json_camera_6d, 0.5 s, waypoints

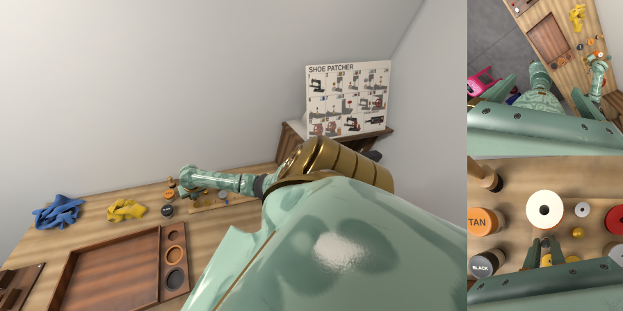R -194 198 758, -14 57 81, 88 -30 36, 18. L -336 16 103, 0 74 67, 50 -58 64, 110. Base. Head -60 42. Camera 1448, 0 -74 -67
{"right": {"position": [-0.194, 0.198, 0.758], "rotation": [-0.449, -0.765, 0.461, 0.882, -0.298, 0.364], "gripper": 0.018}, "left": {"position": [-0.336, 0.016, 0.103], "rotation": [-0.866, -0.333, 0.372, 0.500, -0.579, 0.645], "gripper": 0.110}, "base": [0.000, 0.000, 0.000], "head": [-1.047, 0.732]}

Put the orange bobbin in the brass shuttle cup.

{"right": {"position": [-0.194, 0.171, 0.734], "rotation": [-0.448, -0.766, 0.461, 0.883, -0.298, 0.364], "gripper": 0.013}, "left": {"position": [-0.335, 0.016, 0.103], "rotation": [-0.866, -0.333, 0.372, 0.500, -0.579, 0.645], "gripper": 0.110}, "base": [0.000, 0.000, 0.000], "head": [-1.047, 0.732]}
